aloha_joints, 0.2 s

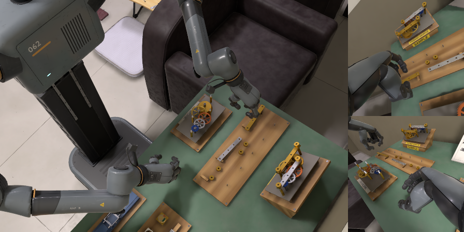R joints 30 46 -63 88 -91 29 -166, 440 20 63, -39 55 -74, 90 41 -16, 30, tips 17 23 123, 26 70 125, 6 70 125, -15 71 121. L joints 8 63 -38 111 21 -53 64, 538 319 91, 0 -3 -100, -98 -17 1, 12, tips 17 -26 108, 26 -66 109, 6 -44 75, -13 -40 67. Torso joints 806. Base. Camera 793 -230 1158, -35 32 -88, 75 66 -7
[0.131, 1.103, -0.656, 1.933, 0.365, -0.923, 1.117, 0.13, 0.017, -0.026, 0.108, 0.026, -0.066, 0.109, 0.006, -0.044, 0.075, -0.013, -0.040, 0.067, 0.531, 0.801, -1.095, 1.544, -1.585, 0.509, -2.900, 0.31, 0.017, 0.023, 0.123, 0.026, 0.070, 0.125, 0.006, 0.070, 0.125, -0.015, 0.071, 0.121, 0.806, 0.000, 0.000, 0.000]

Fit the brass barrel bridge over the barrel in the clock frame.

[0.175, 1.047, -0.677, 1.765, 0.344, -0.869, 1.101, 0.13, 0.017, -0.026, 0.108, 0.026, -0.067, 0.108, 0.006, -0.044, 0.076, -0.013, -0.040, 0.067, 0.529, 0.799, -1.094, 1.541, -1.582, 0.509, -2.905, 0.31, 0.017, 0.023, 0.123, 0.026, 0.069, 0.125, 0.006, 0.070, 0.125, -0.015, 0.070, 0.121, 0.807, 0.000, 0.000, 0.000]
